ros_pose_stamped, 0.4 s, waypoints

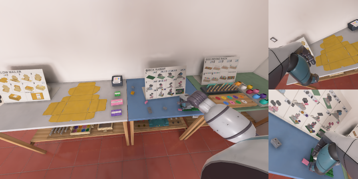R 492 -574 58, -8 -16 -98, 90 -44 0, 12, tips 22 35 153, 23 80 155, 8 54 92. L 589 478 394, 1 0 -100, -100 0 -1, 36, tips 21 -30 154, 30 -86 154, 5 -87 154. Base. Camera 171 -27 709, 69 -23 -69, -32 -95 0
right_pose: {position: {x: 0.4922, y: -0.5744, z: 0.0581}, orientation: {x: 0.845, y: 0.528, z: -0.074, w: 0.047}}
right_gripper: {position: 0.0117}
right_thumb: {thumb_x: 0.0216, thumb_y: 0.0348, thumb_z: 0.1526}
right_index: {index_x: 0.0232, index_y: 0.0797, index_z: 0.1548}
right_middle: {middle_x: 0.0083, middle_y: 0.0543, middle_z: 0.0920}
left_pose: {position: {x: 0.5892, y: 0.4779, z: 0.3936}, orientation: {x: -0.708, y: 0.706, z: -0.004, w: 0.002}}
left_gripper: {position: 0.0357}
left_thumb: {thumb_x: 0.0207, thumb_y: -0.0302, thumb_z: 0.1536}
left_index: {index_x: 0.0299, index_y: -0.0860, index_z: 0.1543}
left_middle: {middle_x: 0.0054, middle_y: -0.0866, middle_z: 0.1542}
base: {forward: 0.0000, left: 0.0000, turn_left: 0.000}

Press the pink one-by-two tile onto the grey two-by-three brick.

right_pose: {position: {x: 0.4915, y: -0.5736, z: 0.0382}, orientation: {x: 0.845, y: 0.528, z: -0.074, w: 0.047}}
right_gripper: {position: 0.0129}
right_thumb: {thumb_x: 0.0216, thumb_y: 0.0342, thumb_z: 0.1535}
right_index: {index_x: 0.0233, index_y: 0.0821, index_z: 0.1550}
right_middle: {middle_x: 0.0088, middle_y: 0.0545, middle_z: 0.0935}
left_pose: {position: {x: 0.5889, y: 0.4779, z: 0.3938}, orientation: {x: -0.704, y: 0.711, z: -0.002, w: 0.002}}
left_gripper: {position: 0.0353}
left_thumb: {thumb_x: 0.0208, thumb_y: -0.0311, thumb_z: 0.1535}
left_index: {index_x: 0.0299, index_y: -0.0868, index_z: 0.1543}
base: {forward: 0.0000, left: -0.0003, turn_left: 0.000}
